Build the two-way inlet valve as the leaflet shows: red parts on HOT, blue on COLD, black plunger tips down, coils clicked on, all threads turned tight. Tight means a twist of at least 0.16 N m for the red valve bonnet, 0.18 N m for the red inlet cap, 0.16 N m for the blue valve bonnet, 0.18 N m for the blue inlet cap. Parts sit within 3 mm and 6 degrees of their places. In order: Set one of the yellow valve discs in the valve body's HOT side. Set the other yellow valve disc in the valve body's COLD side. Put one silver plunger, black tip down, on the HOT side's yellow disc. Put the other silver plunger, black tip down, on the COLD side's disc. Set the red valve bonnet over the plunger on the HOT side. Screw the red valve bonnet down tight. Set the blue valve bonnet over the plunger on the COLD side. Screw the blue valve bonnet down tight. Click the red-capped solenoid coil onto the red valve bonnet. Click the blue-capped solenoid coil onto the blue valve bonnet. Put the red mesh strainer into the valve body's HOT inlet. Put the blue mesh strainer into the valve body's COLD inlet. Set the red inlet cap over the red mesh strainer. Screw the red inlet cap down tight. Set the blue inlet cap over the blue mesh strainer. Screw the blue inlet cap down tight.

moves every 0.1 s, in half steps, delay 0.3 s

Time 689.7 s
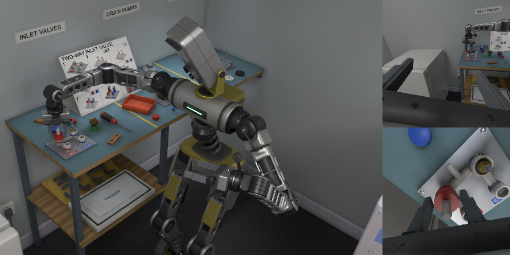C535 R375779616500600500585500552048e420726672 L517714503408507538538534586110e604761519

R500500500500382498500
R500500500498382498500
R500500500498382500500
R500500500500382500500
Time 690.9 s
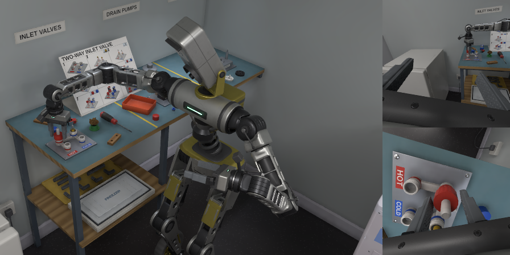C535 R375779616500600500400500510048e420725672 L517714503408507538538534586110e604761519

R500500500500384500500
R500500500500382500500
R500500500500382498500
R500500500500382500500
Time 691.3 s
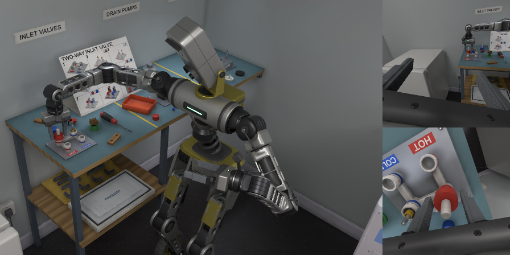C535 R375779616500600500428500431048e420725672 L517714503408507538538534586110e604761519

R500500500500382500500
R500500500500384500500
R500500500500402500500
R500500500500444500500
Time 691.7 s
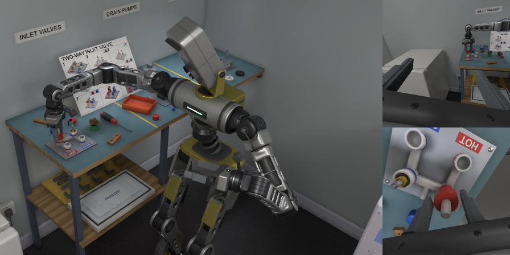C535 R375779616500600500507500400048e420725672 L517714503408507538538534586110e604761519

hold
hold
R500500500500500500480
hold
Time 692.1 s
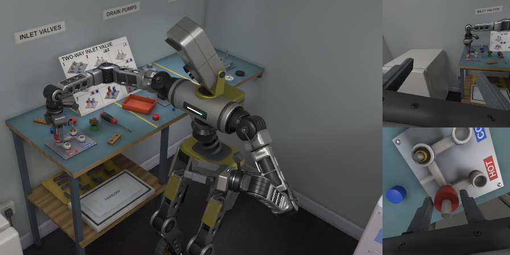C535 R375779616500600500560500420048e420725672 L517714503408507538538534586110e604761519

hold
hold
hold
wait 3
R500500500500504500500
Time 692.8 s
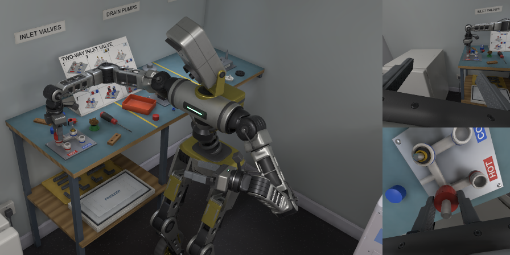C535 R375779616500600500560500420037e420725672 L517714503408507538538534586110e604761519

R500500500500540500500
R500500500500586500500
R500500500500610500500
R500500500500616500500
R500500500500618500500
R500500500502618500500
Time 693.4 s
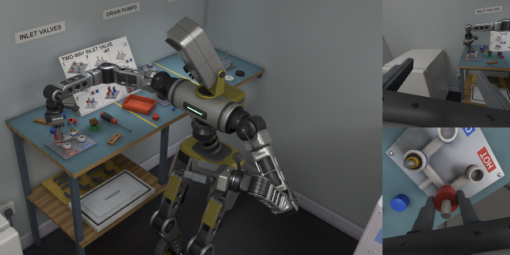C535 R375779616500600500523500403037e420725672 L517714503408507538538534586110e604761519

R500500500502618500500e498494498
R500500500502618500500
R500500500502618500500
R500500500502618500500
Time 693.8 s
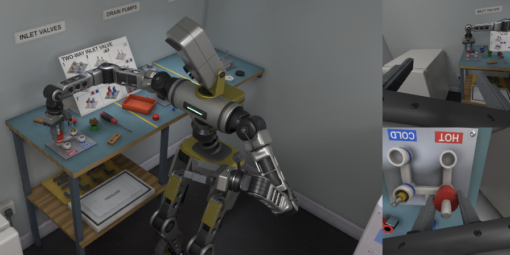C535 R375779616500600500440500420037e420725672 L517714503408507538538534586110e604761519

R500500500502618500500
R500500500502618498500
R500500500502618498500
R500500500502616498500
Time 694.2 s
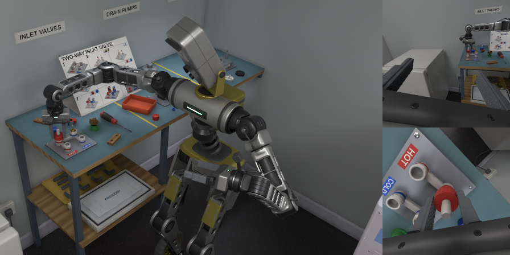C535 R375779616500600500401500483037e420725673 L517714503408507538538534586110e604761519

R500500500500616500500
R500500500500618500500
R500500500500618500500
R500500500500618500500
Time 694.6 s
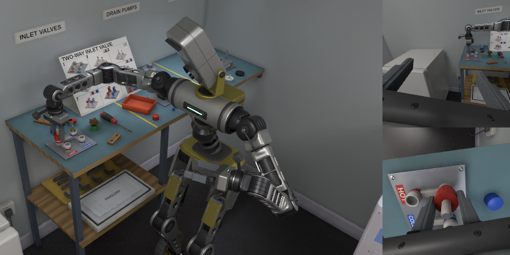C535 R375779616500600500430500572037e420725672 L517714503408507538538534586110e604761519

R500500500500618500500
R500500500502618500500
R500500500502618500500
R500500500500618500500
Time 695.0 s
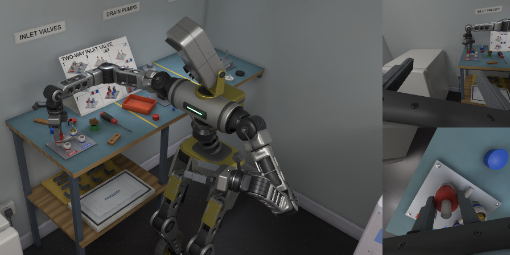C535 R375779616500600500510500599037e420726672 L517714503408507538538534586110e604761519

R500500500500618500500
R500500500502618500500
R500500500502618500500
R500500500500614498500
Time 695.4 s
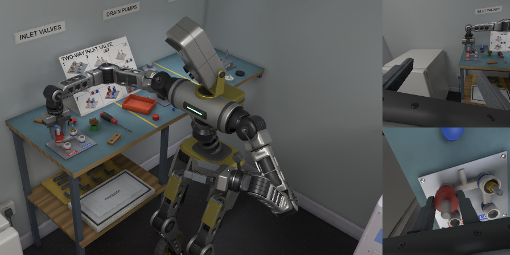C535 R375779616500600500576500565037e420726672 L517714503408507538538534586110e604761519

R500500500500578498500
R500500500500532498500
R500500500500508498500
hold
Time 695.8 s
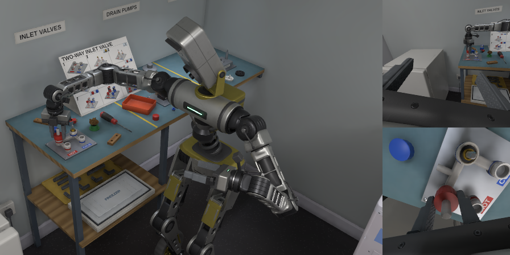C535 R375779616500600500597500477037e420726672 L517714503408507538538534586110e604761519

hold
R500500500500500500511
hold
R500500500500496498500
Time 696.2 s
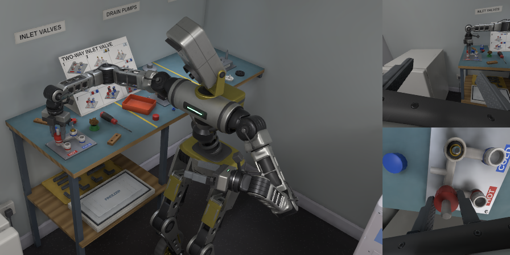C535 R375779616500600500595500470037e420726672 L517714503408507538538534586110e604761519

R500500500500460498500
R500500500500414498500
R500500500500390500500
R500500500500384500500
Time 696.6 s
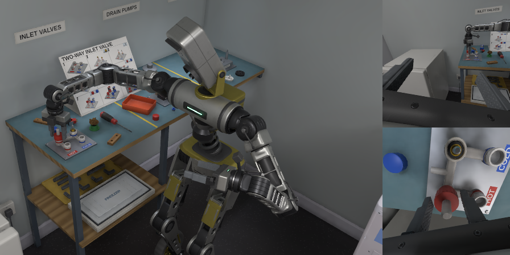C535 R375779616500600500596500471048e420726672 L517714503408507538538534586110e604761519

R500500500500382500500
R500500500500382500500
R500500500498382500500
R500500500498382500500
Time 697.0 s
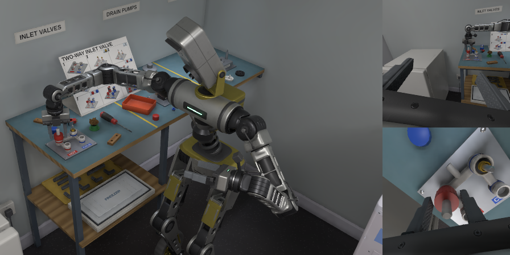C535 R375779616500600500586500551048e420727672 L517714503408507538538534586110e604761519

R500500500500382500500
R500500500500382500500
R500500500500382500500
R500500500498382500500
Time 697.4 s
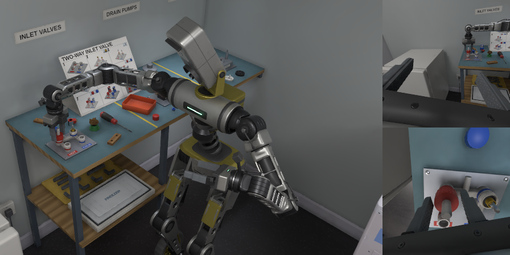C535 R375779616500600500526500596048e420726672 L517714503408507538538534586110e604761519

R500500500498382500500
R500500502500382500500
R500500500500382500500
R500500500500384500500
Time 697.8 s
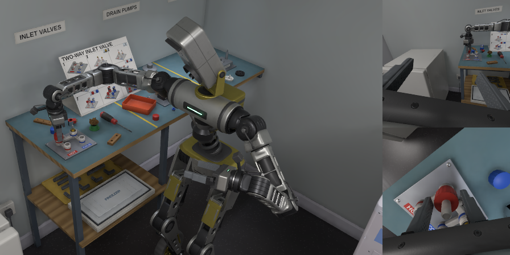C535 R375779616500600500443500582048e420726672 L517714503408507538538534586110e604761519

R500500500500384500500
R500500500498382500500
R500500500498382498500
R500500500500382500500
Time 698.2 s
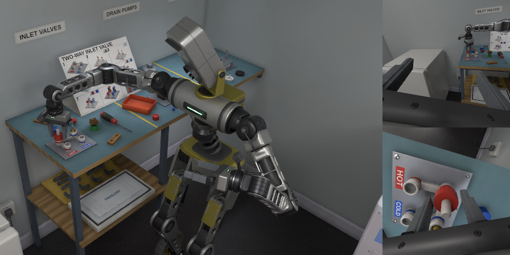C535 R375779616500600500400500499048e420726672 L517714503408507538538534586110e604761519

R500500500500382500500
R500500500500382500500e500492502
R500500500500382500500
R500500500500382500500
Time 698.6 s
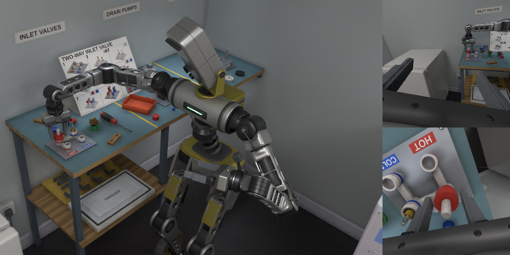C535 R375779616500600500437500423048e420726672 L517714503408507538538534586110e604761519

R500500500500382498500
R500500500500386498500
R500500500498422500500
R500500500500468500500
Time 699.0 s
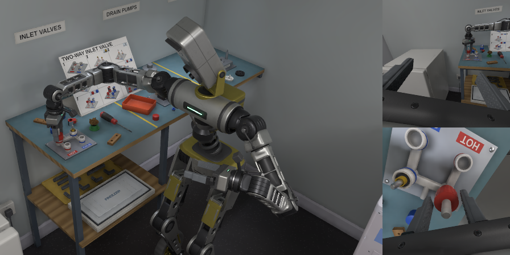C535 R375779616500600500519500402048e420725672 L517714503408507538538534586110e604761519

R500500500500494500500
hold
hold
R500500500500500500480
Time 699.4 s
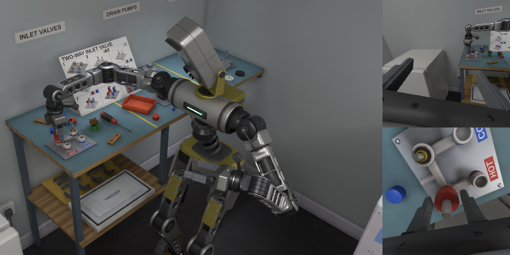C535 R375779616500600500560500420048e420725672 L517714503408507538538534586110e604761519

hold
hold
hold
R500500500500504500500
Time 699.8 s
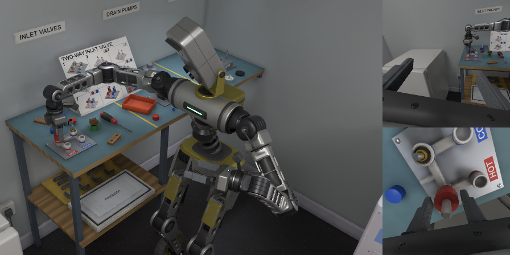C535 R375779616500600500560500420038e420725672 L517714503408507538538534586110e604761519

R500500500500540500500
R500500500500584500500
R500500500502610500500
R500500500502618500500
R500500500502618500500
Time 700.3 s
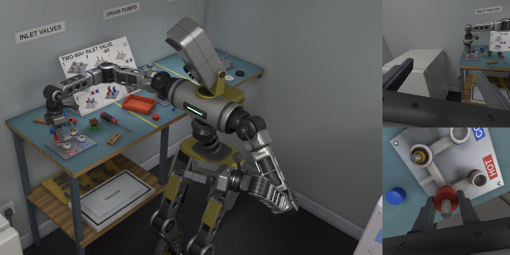C535 R375779616500600500543500410037e420725672 L517714503408507538538534586110e604761519

R500500500502618500500
R500500500502618500500
R500500500502618500500
R500500500502618500500
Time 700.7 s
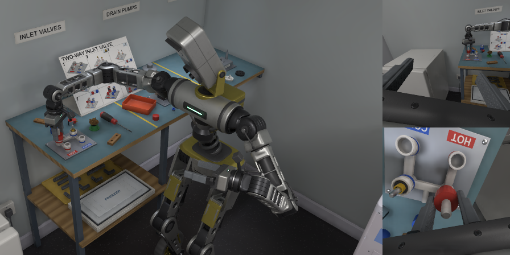C535 R375779616500600500460500408037e420725672 L517714503408507538538534586110e604761519

R500500500502618498500
R500500500502618498500
R500500500502618498500
R500500500502618498500
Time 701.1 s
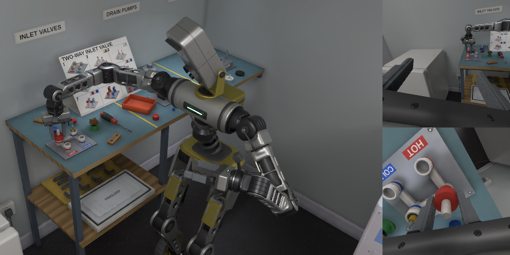C535 R375779616500600500408500462037e420725673 L517714503408507538538534586110e604761519

R500500500502618498500
R500500500500618498500
R500500500500618500500
R500500500500618500500
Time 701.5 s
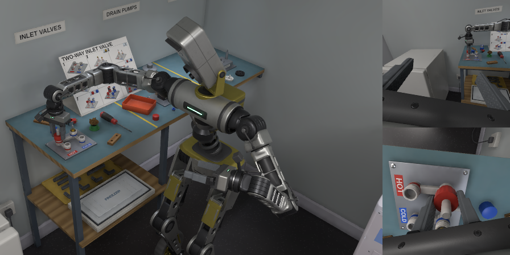C535 R375779616500600500411500546037e420726672 L517714503408507538538534586110e604761519

R500500500500618500500
R500500500500618500500
R498500500500618500500e498494498
R498500500502618500500
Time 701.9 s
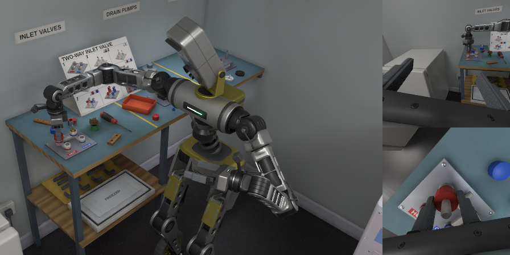C535 R375779616500600500478500598037e420726672 L517714503408507538538534586110e604761519

R500500500502618500500
R500500500500618500500
R500500502500618500500
R500500502502618498500
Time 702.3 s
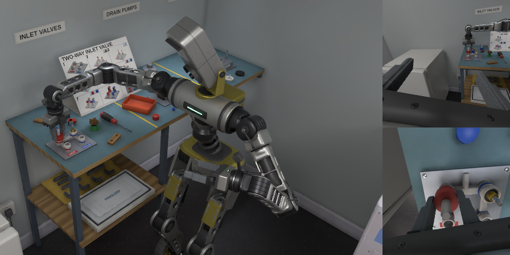C535 R375779616500600500569500573037e420726672 L517714503408507538538534586110e604761519

R500500500502614498500
R500498500502578500500
R500498500500532498500
hold
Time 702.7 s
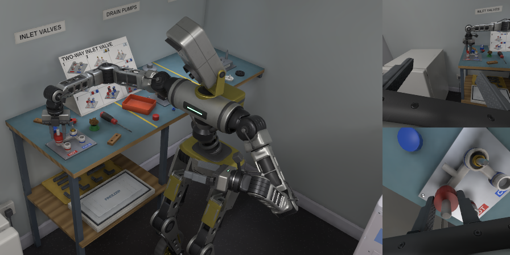C535 R375780616500600500600500495037e420726672 L517714503408507538538534586110e604761519

hold
R500498500500500498511
hold
R500500500500498500500
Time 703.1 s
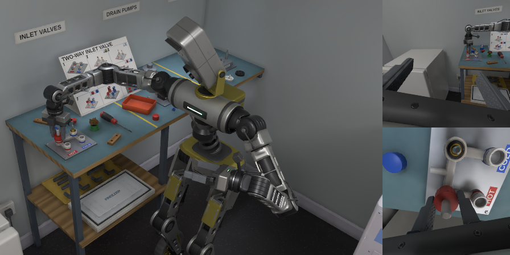C535 R375780616500600500596500471037e420726672 L517714503408507538538534586110e604761519

R500502500500464500500
R500502502500420500500
R500500500500396500500
R500500500500390500500
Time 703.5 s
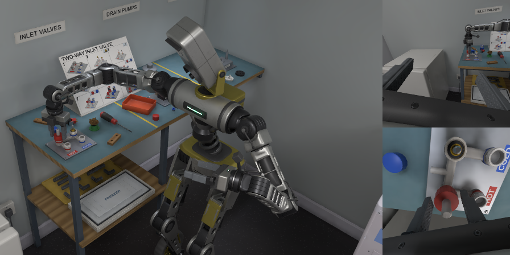C535 R375779616500600500596500471048e420726672 L517714503408507538538534586110e604761519

R500500500500390500500
R500500500500390500500
R500500500500390500500
R500500500500390500500
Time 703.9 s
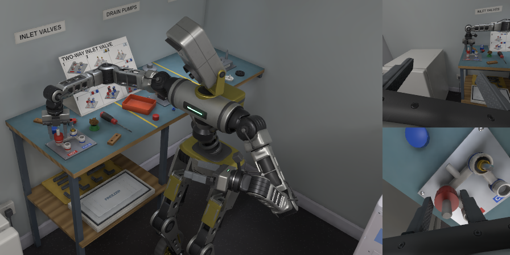C535 R375779616500600500593500538048e420726672 L517714503408507538538534586110e604761519

R500500500500390498500
R500500500498390498500
R500500500498390500500
R500500500500390500500
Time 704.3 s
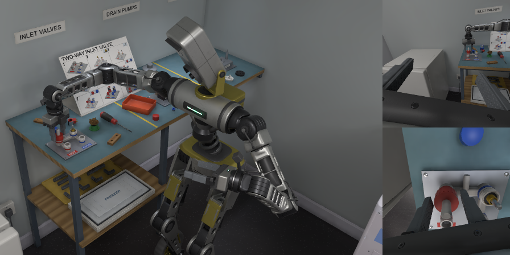C535 R375779616500600500526500596048e420726672 L517714503408507538538534586110e604761519

R500500500500390500500
R500500500498390500500
R500500500498390500500
R500500500500390500500
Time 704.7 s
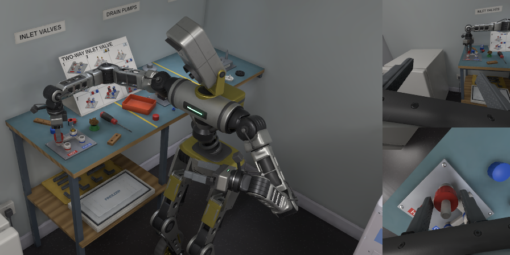C535 R375779616500600500457500590048e420726672 L517714503408507538538534586110e604761519

R500500500500390500500
R500500500498390500500
R500500500498390500500
R500500500500394500500
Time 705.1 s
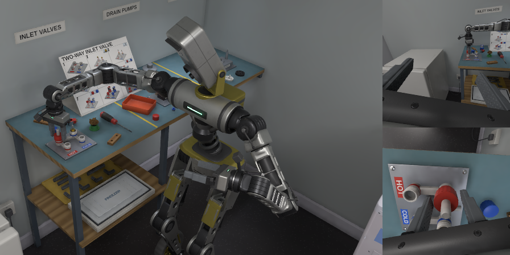C535 R375779616500600500405500531048e420726672 L517714503408507538538534586110e604761519

R500500500500428500500
R500500500500470500500
hold
hold
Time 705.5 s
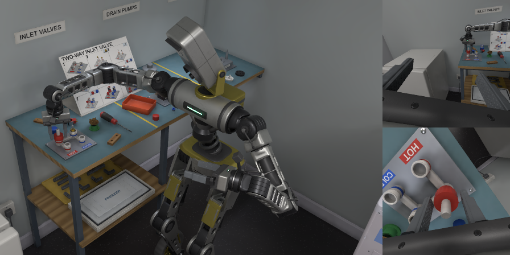C535 R375779616500600500416500446048e420726672 L517714503408507538538534586110e604761519

hold
hold
R500500500500500500480
hold
hold
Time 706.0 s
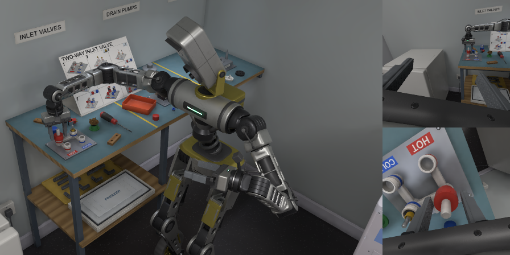C535 R375779616500600500419500441048e420726672 L517714503408507538538534586110e604761519

hold
R500500500500516500500
R500500500500558500500
R500500500500592500500
R500500500500606500500
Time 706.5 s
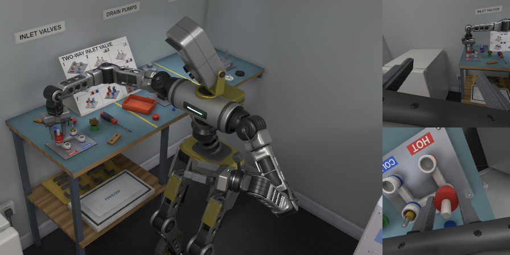C535 R375779616500600500418500442037e420726672 L517714503408507538538534586110e604761519

R500500500502608500500
R500500500502610500500
R500500500500610500500
R500500500500608500500
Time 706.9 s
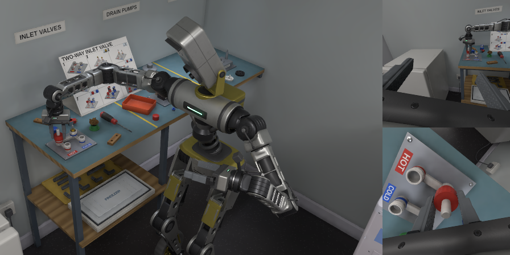C535 R375779616500600500400500495037e420726672 L517714503408507538538534586110e604761519

R500500500502608500500
R500500500502608500500e498496498
R498500500502608500500
R498500500502610500500
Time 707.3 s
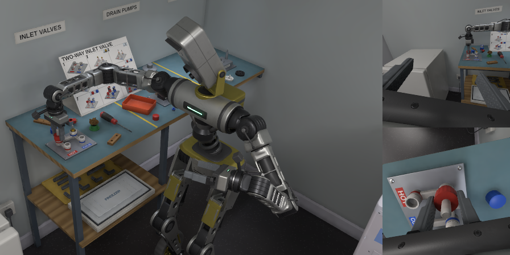C535 R375780616500600500427500568037e420726672 L517714503408507538538534586110e604761519

R498500500502610500500
R498500500502610500500
R500500500502610498500
R502500500500614500500
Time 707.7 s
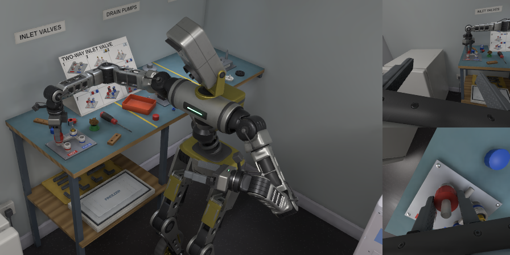C535 R375780616500600500508500600037e420726673 L517714503408507538538534586110e604761519

R500500500502614500500
R498500502502614500500
R500500500500606500500
R500500500500588500500
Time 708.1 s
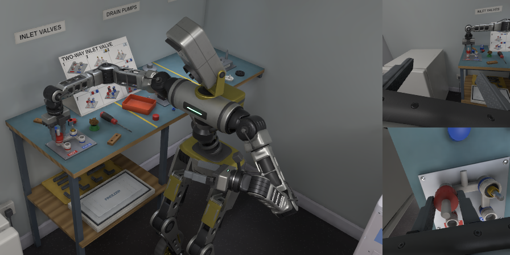C535 R375780616500600500569500572039e420726672 L517714503408507538538534586110e604761519

R500500500500566500500
R500500500502546500500
R500500500502532498500
R500500500
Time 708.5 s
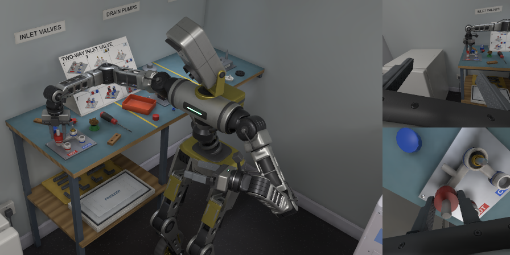C535 R375780616500600500600500503038e420726672 L517714503408507538538534586110e604761519

hold
R500500500500504500500
hold
hold
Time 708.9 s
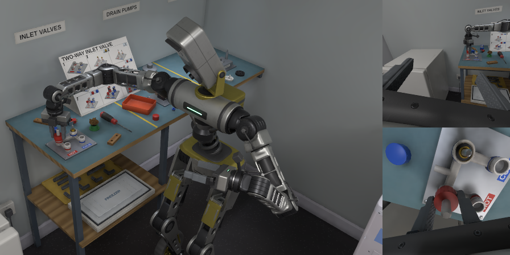C535 R375780616500600500599500486038e420727672 L517714503408507538538534586110e604761519

R500500500500504500510
hold
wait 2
R500488502500500500500
R500456506500496502500
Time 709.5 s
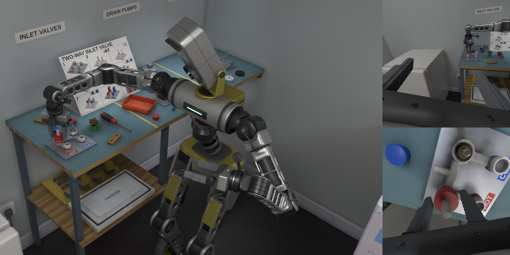C535 R375780616500600500599500484048e420727672 L517714503408507538538534586110e604761519

R500434524500484506514
R503436556505462514500
R503450586510444519500
R504460600514434523500
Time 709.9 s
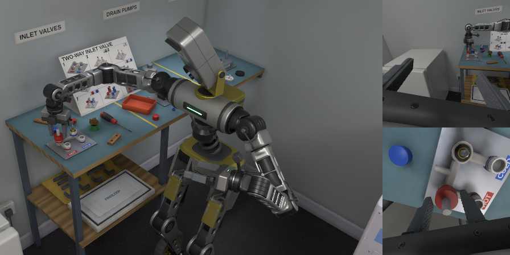C535 R375774617499600500599501487048e421723674 L517714503408507538538533586110e604761519

R507466604518432523500
R507468604520432520500e581410561
R505468604524432520500
R504468602526434520500
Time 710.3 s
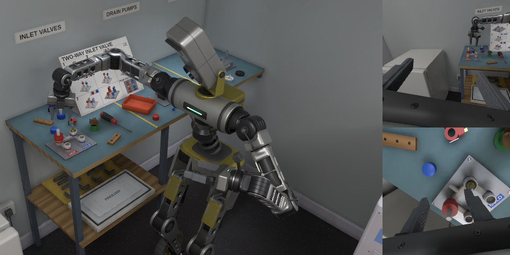C535 R375764633485599504597514522062e429710686 L517714503408507538538534586110e604761519

R504470594528440518500
R502474574523454512500
R502484550517468509500
R502494524
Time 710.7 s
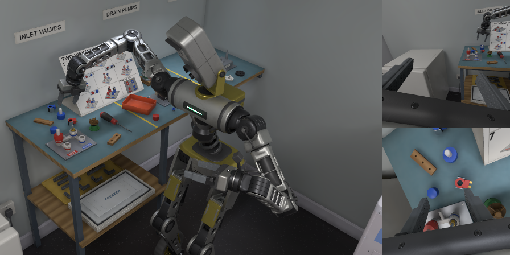C535 R376756658464593509566518573062e451690700 L517714503408507538538534586110e604761519

R500498506504496502500
hold
hold
hold
